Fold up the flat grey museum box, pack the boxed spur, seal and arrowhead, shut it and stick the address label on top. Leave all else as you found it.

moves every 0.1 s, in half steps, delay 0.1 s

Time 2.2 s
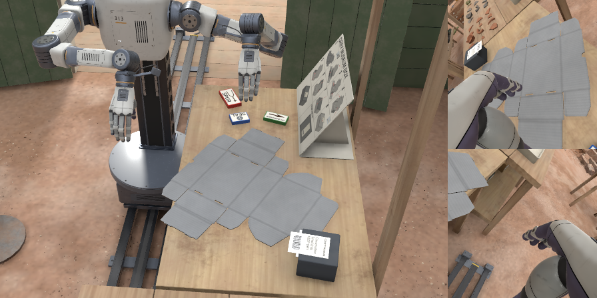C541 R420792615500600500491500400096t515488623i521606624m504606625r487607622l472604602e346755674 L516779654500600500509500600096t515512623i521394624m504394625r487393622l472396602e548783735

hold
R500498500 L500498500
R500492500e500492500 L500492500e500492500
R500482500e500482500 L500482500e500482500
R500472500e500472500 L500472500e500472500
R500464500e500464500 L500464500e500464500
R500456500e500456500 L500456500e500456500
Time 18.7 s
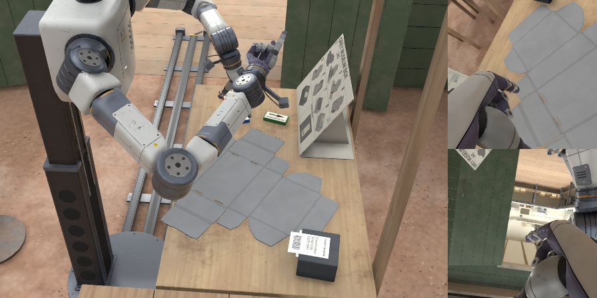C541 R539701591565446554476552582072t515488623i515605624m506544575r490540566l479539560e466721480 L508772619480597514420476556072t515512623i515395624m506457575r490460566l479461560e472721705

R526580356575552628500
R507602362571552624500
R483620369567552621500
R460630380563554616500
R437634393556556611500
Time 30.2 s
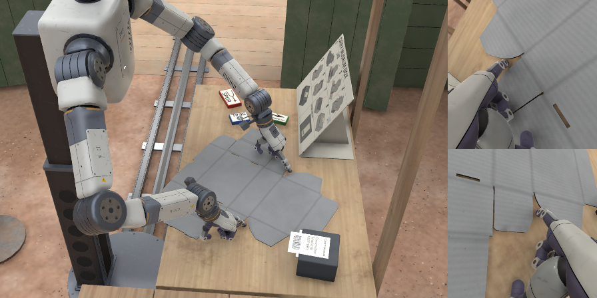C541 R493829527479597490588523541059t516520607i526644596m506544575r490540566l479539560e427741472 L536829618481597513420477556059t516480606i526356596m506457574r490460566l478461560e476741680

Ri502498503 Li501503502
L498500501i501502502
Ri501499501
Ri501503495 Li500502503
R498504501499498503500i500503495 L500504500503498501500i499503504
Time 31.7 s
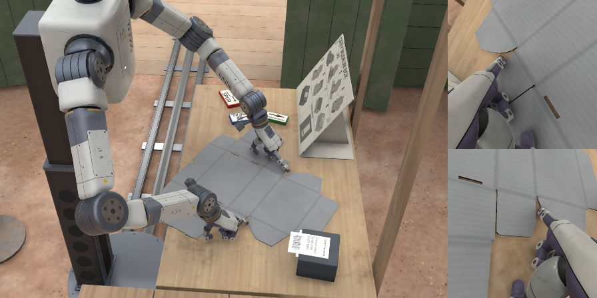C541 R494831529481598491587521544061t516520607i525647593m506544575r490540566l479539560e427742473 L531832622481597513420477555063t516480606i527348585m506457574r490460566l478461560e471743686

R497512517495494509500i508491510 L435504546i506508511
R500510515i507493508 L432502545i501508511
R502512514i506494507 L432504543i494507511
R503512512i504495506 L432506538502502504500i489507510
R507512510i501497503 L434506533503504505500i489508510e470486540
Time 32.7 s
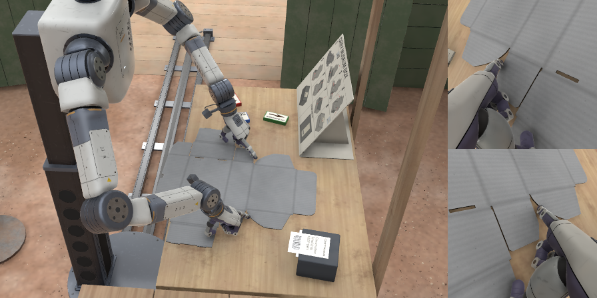C541 R496832534481598491586521546062t516520607i527650588m506544575r490540566l479539560e430745476 L505831635482597514422477558061t516480606i519352590m506457574r490460566l478461560e456739704

Ri497500500
Ri499499502 Li509509510
R503504497i502497505 L494508501503502505500i509509510
R503490497i504494509 L494496501i509508509
R501474497i505492512 L494480501i509506507
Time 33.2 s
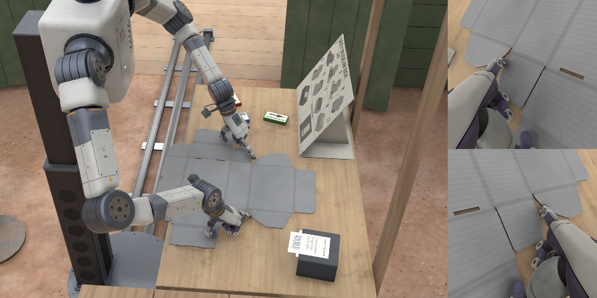C541 R496832534480597490586522546062t516520607i526651587m506544575r490540566l479539560e430744476 L505830636482597513421478557060t516480606i527354592m506457574r490460566l478461560e456738705

R501460497i505491511 L496464500i507505506
R498454501i502494508 L500454500i501504505
R472458526501490497500i498498502 L510446513499506494500i495500500
R438468557505480491500i496501499 L524444528496514482500i493498498
R414480582508470488500i497502497 L534452544493522475500i495497497
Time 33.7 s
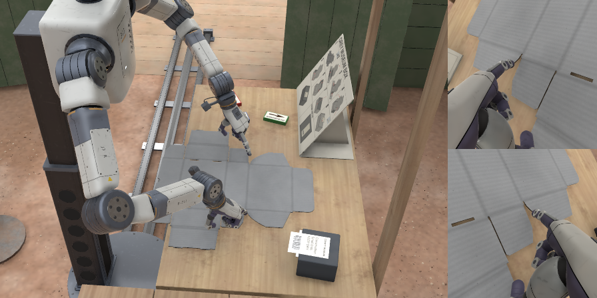C541 R494823536480597489584523549058t516520607i529641600m506544575r490540566l479539560e428742473 L506821637483598515423478559057t516480606i531360600m506457574r490460566l478461560e455732710

R407486589509466487500i498502497 L536462549489526472500
R407490589512462488500 L539480550488530475500i499499499
R409494589513458490500 L541496550488530475500
R413496584513458490500 L543508544489530476500
R420500579511458490500 L535514537489530481500
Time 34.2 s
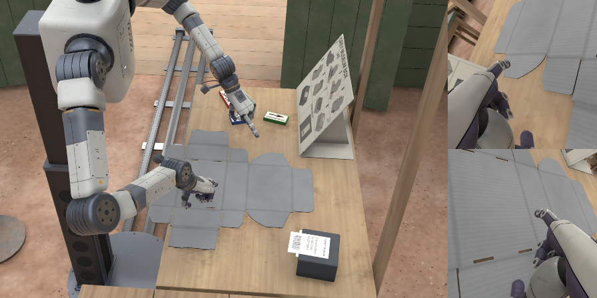C541 R472820557493600493567510574059t516520607i527643597m506544575r490540566l479539560e420744474 L516815648508599507436499577059t516480606i527357597m506457574r490460566l478461560e453722717

R433502569510462493500 L531514525491526485500
R449504552509470496500 L526514514492520488500
R464506537508476498500 L523508516494514492500e593428468
R469506528506480499500 L521504526497512495500e582432467
R470506530504482500500 L516502526497512495500e557454471
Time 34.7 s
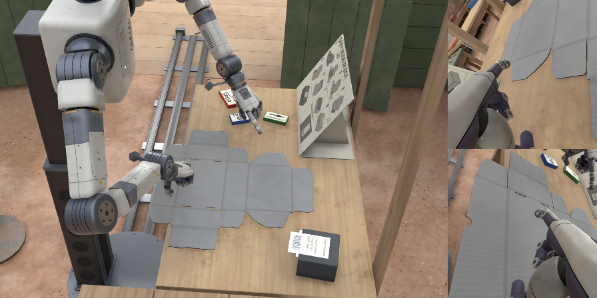C541 R459820571499600500545501589059t516520607i527643597m506544575r490540566l479539560e420747477 L523817653519598498451512586059t516480606i527357597m506457574r490460566l478461560e470708713

R468504530504480498500 L514504520497514495500e546472470
R455508545507470497500 L520508524494520492500e543484465
R439514559512458497500 L533510529491528491500e540500462
R447514551510464498500 L528510522492524493500e530508469
R474508525504480500500 L514506511497514497500
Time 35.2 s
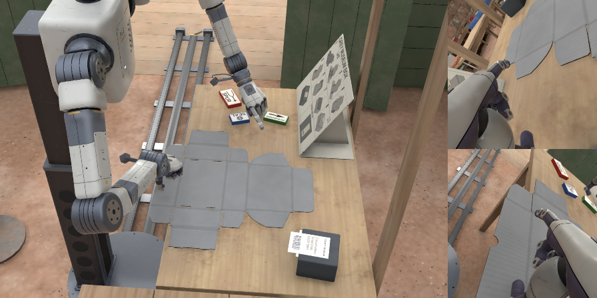C541 R448822582501600506522494597059t516520607i527643597m506544575r490540566l479539560e425750481 L529818659525596489467519593059t516480606i527357597m506457574r490460566l478461560e480705705

hold
hold
R497500499500500500500
hold
hold
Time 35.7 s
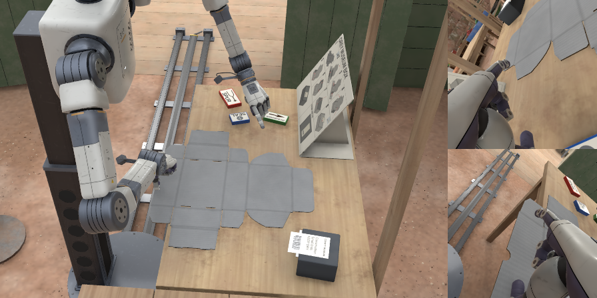C541 R446823584501600507517493598059t516520607i527643597m506544575r490540566l479539560e426750481 L530819660525596488471520594059t516480606i527357597m506457574r490460566l478461560e481705704

Lt501500501
Lt519490504m500499510r500500502
Lt541470500m498483538r499499520l501502508
Lt549450486m497436550r496468550l495487535
Lt533439471m498401525r493415542l485449543
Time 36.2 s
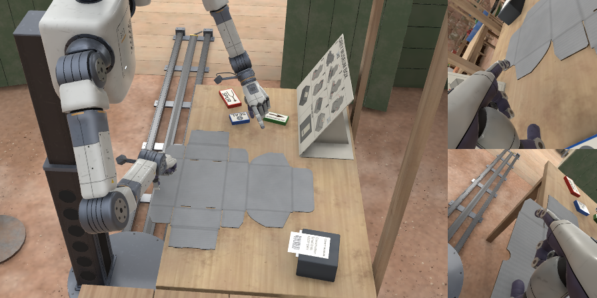C541 R446823584500600507517493598059t516520607i527643597m506544575r490540566l479539560e426750481 L530819660525596488470520594045t545465611i527357597m505452599r490461578l479462564e481705704

Lt500439464m500407490r493398509l478421519
Lt487459475l485430493
Lt484479487l495464485
Lt494495498m500494494r500492492l501487490
R500506500 L502504499t498500501l501495495
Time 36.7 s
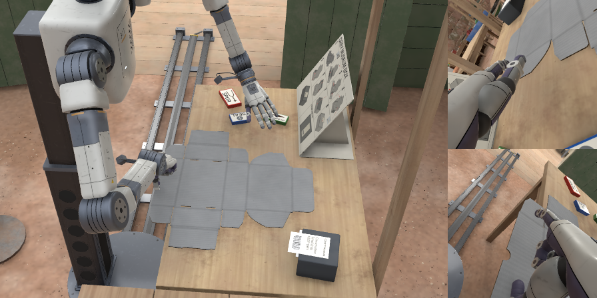C541 R446823584500600507517493598059t516520607i527643597m506544575r490540566l479539560e426750481 L530819660525596488470520594028t556396573i527357597m504348603r482357599l460381589e481705704

R497524503 L503512497499500498500
R496538506 L501522493497500497500t500500501r500499500e492530497
R498540505 L503526492496502495500t499499500e489536496
R499532503 L502528495496502495500t498499500e492538493
R500526500 L504528494497502495500t501500500e494536492
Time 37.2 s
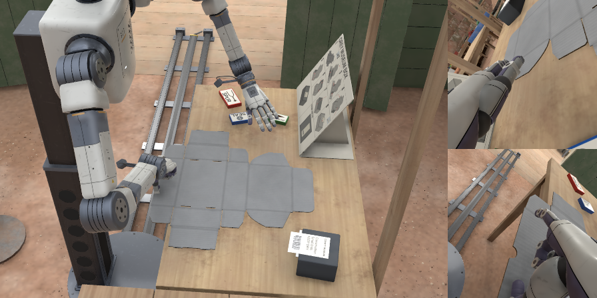C541 R446829585500600506517494598059t516520607i527643597m506544575r490540566l479539560e426752484 L531823659527595486471522593030t556396574i527357597m504346601r482355597l461377585e480711703

R502524499 L503528492497502495500t498499500e490536493
R504518500 L503528492e491536491
R504516500 L504528494497500497500e492536488
R504512500 L506528493496500495500e493536485
R504510500 L503528483496502495500e492538484
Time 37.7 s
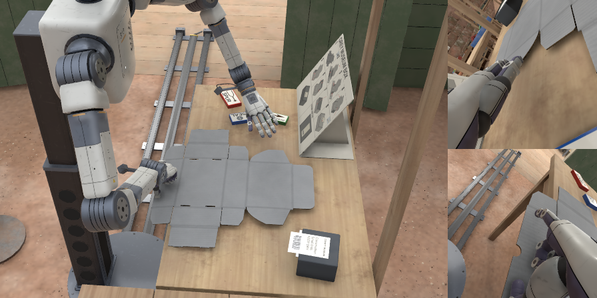C541 R446834585500600506517494598059t517520606i527643597m506544575r490540566l479539560e426753485 L532830657530594483473525593029t555396574i527357597m504346601r482355598l461377585e478719700

L500526452496502495500t501501500e492538482
R502504499 L494524421495500498500e495538476
L492520402495500498500e502534471
L493514400t501500500
L492512398
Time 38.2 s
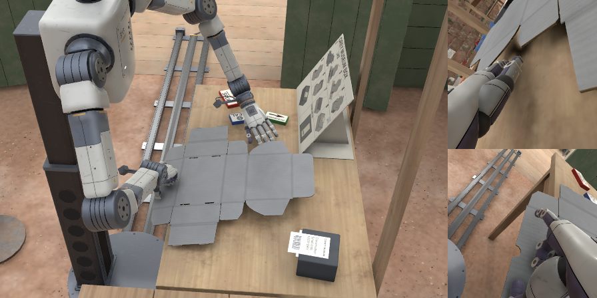C541 R446835585500600506517494598059t517520606i527643597m506544575r490540566l479539560e426753485 L531835642532592479475530592030t555396574i527357597m504346602r482355598l461377585e478728694

R500498500 L494508410
R500494500 L493504442
R497486499 Lt501500500
R496470500 Lm501500500
R503458497498504501500
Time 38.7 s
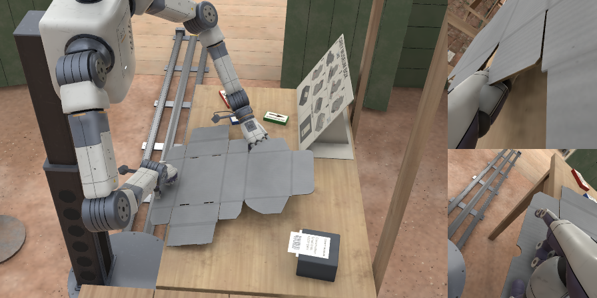C541 R446833584500600507517493598059t516520606i527643597m506544575r490540566l479539560e426753484 L530837627532592479475530592030t557396574i527357597m504346602r482355598l461377585e478731691

R523454483492516502500e492488482 Lt498499500m501501501
R541462465486528504500 Lt499500500
R549470458485536505500
R546476457485538505500
R542484458485538505500 L500500500m499500500
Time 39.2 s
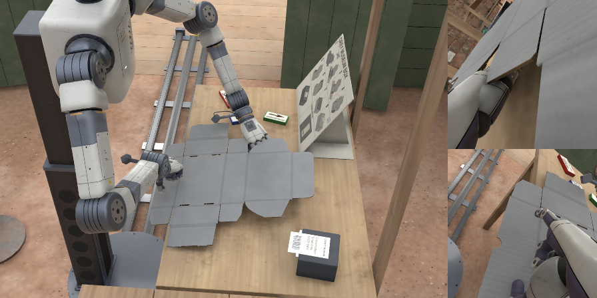C541 R453824578498600499535502594059t516520607i527643597m506544575r490540566l479539560e422750481 L530837627532592479475530592029t555396574i527357597m505347603r482355598l461377585e478731691

R540490462487538506500
R539496464487540506500 Lm499499499
R538500467490540507500
R537504470490540507500
R533514471492534506500
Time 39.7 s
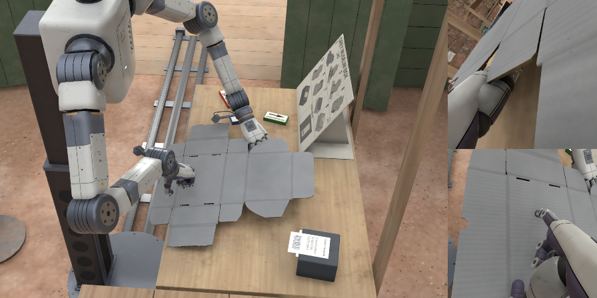C541 R462822569491599490562513577059t516520607i527643597m506544575r490540566l479539560e418752481 L530837627532592479475530592030t556396574i527357597m504346602r482355598l461377585e478731691

R520528482495522503500
R509540491
R500544500500502500500
R497544499i499498503 Lt499500500
R497544499i499497505
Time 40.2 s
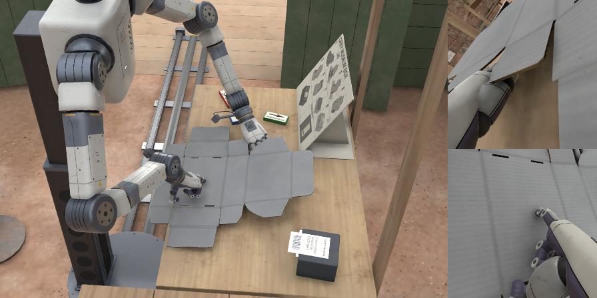C541 R466829566488599490572516568060t516520607i527645594m506544575r490540566l479539560e417754484 L530837627532592479475530592030t556396574i527357597m504347602r482355598l461377585e478731691

R497540499i501497505 Lt499499500
R497530499i502494508
Ri504493509
Ri506494507 Lt500500501i500499498
Ri507495506 Lt501501500i500498498
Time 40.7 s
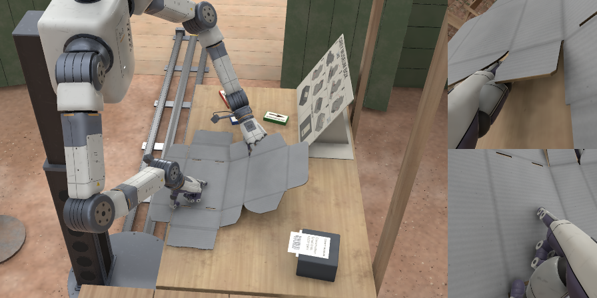C541 R466832566489599491572514568061t516520606i526647592m506544575r490540566l479539560e416754485 L529837627533592479475530592029t555396574i527358598m504346602r482355598l461377585e478732690

Ri508497503
Ri509501499 Lt501500500
Ri508503495 L511492486502496495500t498499500
L524484467504490489500i500498498
Ri494494509 L514470458508492483500t501500500i500499499
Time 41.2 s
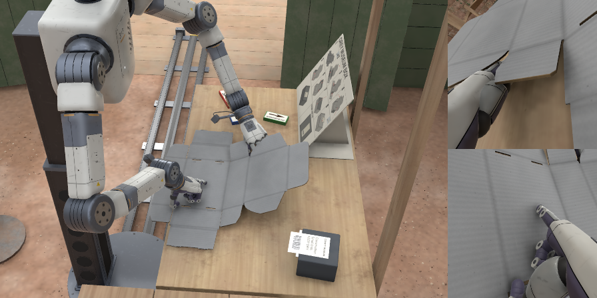C541 R466832566489599491573514567061t517520606i531649589m506544575r490540566l479539560e416754485 L530836627534592479475530592030t557397574i527356597m504346602r482355598l461377585e477732691

Ri489493511 L492454464512498479500t500500499
Ri489493511 L474446468512512483500i500501501
Ri492492510 L470448468510524493500t501500500i500502502
Ri499492511 L472458462508532507500t499499500i500501501m501500500
Ri507492511 L471472461508534516500t504501499i501499498
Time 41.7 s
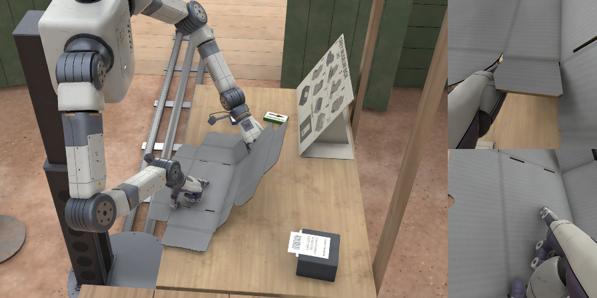C541 R466832566489599491572514568062t515520606i519650588m506544575r490540566l479539560e417754485 L529826618543589484483526595029t554396576i526357598m504346602r482355598l461377585e474730697

L470478468508534523500t503501498i501498497
Ri509497505 L464482475508532527500t502500498i501498497
L456482476508528532500t505501497i500499499
Ri510501498 L452492487513524533500t504501498i500501501e562430425
Ri510500499 L445500490513520533500t504501499e542454439
